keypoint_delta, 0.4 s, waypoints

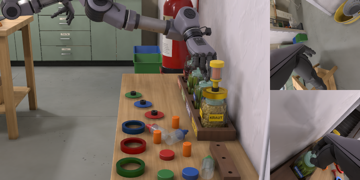R 244 374 1216, 7 98 -16, 34 -18 -92, 11, tips 15 33 124, 21 59 125, 5 59 125, -12 43 55, -28 40 51. L -429 327 2197, -65 73 19, -64 -39 -66, 96, tips 15 12 123, 26 -105 124, 5 -106 125, -16 -106 122, -40 -102 103. Base. Camera 507, 0 33 95, 100 0 0

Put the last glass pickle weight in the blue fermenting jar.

R499493501499500504502499495t500497500i500503500m500503500r500500500l500500500 L500500500 B500500500
